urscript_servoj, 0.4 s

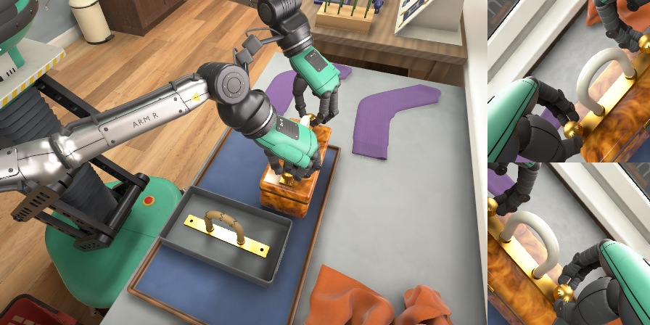R joints 73 19 -73 73 41 -63 45, 637 -14 854, 0 1 -100, 98 20 0, 18, tips 15 29 124, 24 61 126, 6 63 125, -10 43 56, -22 42 51. L joints 63 31 -54 75 51 -60 10, 652 138 853, 1 0 -100, -91 41 0, 17, tips 15 -31 124, 23 -62 125, 7 -64 125, -10 -43 56, -22 -41 51. Torso joints 245. Camera 662 -340 1270, -20 60 -78, 96 29 -3
servoj([1.2748, 0.3288, -1.2781, 1.2793, 0.7143, -1.0975, 0.7861]) # right
rq_move(208) # right
set_thumb([0.015, 0.029, 0.124]) # right
set_index([0.024, 0.061, 0.126]) # right
set_middle([0.006, 0.063, 0.125]) # right
set_ring([-0.010, 0.043, 0.056]) # right
set_little([-0.022, 0.042, 0.051]) # right
servoj([1.0922, 0.5398, -0.9467, 1.3076, 0.8927, -1.0393, 0.1785]) # left
rq_move(211) # left
set_thumb([0.015, -0.031, 0.124]) # left
set_index([0.023, -0.062, 0.125]) # left
set_middle([0.007, -0.064, 0.125]) # left
set_ring([-0.010, -0.043, 0.056]) # left
set_little([-0.022, -0.041, 0.051]) # left
set_torso([0.245])

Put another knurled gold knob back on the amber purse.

servoj([1.2701, 0.3292, -1.2798, 1.2797, 0.7091, -1.0937, 0.7895]) # right
rq_move(249) # right
set_thumb([0.016, 0.038, 0.122]) # right
set_index([0.023, 0.057, 0.124]) # right
set_middle([0.006, 0.058, 0.124]) # right
set_little([-0.021, 0.042, 0.051]) # right
servoj([1.0860, 0.5413, -0.9475, 1.3099, 0.8894, -1.0335, 0.1799]) # left
rq_move(250) # left
set_thumb([0.017, -0.049, 0.118]) # left
set_index([0.022, -0.053, 0.122]) # left
set_middle([0.007, -0.057, 0.122]) # left
set_ring([-0.011, -0.042, 0.056]) # left
set_little([-0.021, -0.041, 0.052]) # left
